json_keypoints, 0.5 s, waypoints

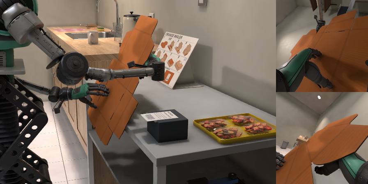R 552 -74 943, -2 80 -61, 29 58 76, 60, tips 15 10 124, 21 84 125, 4 84 125, -12 85 122, -27 87 109. L 399 81 773, 89 -4 -46, -32 65 -69, 96, tips 16 13 123, 21 -105 124, 6 -108 125, -13 -107 122, -28 -104 102. Base. Camera 35 -1487 1249, 32 91 -26, 94 -33 0
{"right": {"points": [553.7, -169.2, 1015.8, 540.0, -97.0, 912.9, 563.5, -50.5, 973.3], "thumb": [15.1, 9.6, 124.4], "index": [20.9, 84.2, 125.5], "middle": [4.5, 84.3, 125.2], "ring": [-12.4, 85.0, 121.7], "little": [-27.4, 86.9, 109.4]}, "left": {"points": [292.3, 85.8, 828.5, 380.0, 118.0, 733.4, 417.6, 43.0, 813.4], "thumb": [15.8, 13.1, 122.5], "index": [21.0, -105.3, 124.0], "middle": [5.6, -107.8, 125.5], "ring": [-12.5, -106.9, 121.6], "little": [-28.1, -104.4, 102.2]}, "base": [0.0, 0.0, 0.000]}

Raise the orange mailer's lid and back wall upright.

{"right": {"points": [538.8, -168.6, 1023.1, 534.7, -98.2, 918.3, 547.3, -50.2, 979.9], "thumb": [15.3, 9.7, 124.4], "index": [20.9, 83.9, 125.5], "middle": [4.4, 84.1, 125.2], "ring": [-12.4, 85.1, 121.7], "little": [-27.1, 86.6, 109.5]}, "left": {"points": [325.9, 86.9, 855.0, 378.5, 116.7, 738.0, 436.9, 46.5, 796.8], "thumb": [22.5, 8.3, 123.4], "index": [21.1, -105.7, 124.2], "middle": [5.6, -97.9, 127.2]}, "base": [-0.2, -0.3, 0.000]}
